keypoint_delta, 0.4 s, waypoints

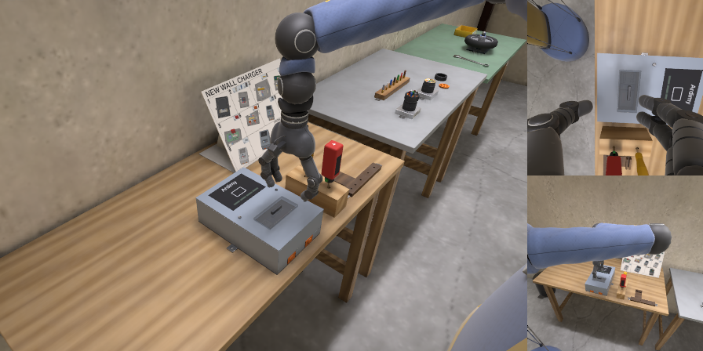R 76 581 734, 1 100 -1, -75 1 66, 74, tips 0 -49 175, 15 48 177, -15 48 177. Base. Camera 790, 1 60 80, 100 -2 0

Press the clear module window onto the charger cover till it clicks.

R550452460504499495497501501t500497501i500502501m500502501 B500500500
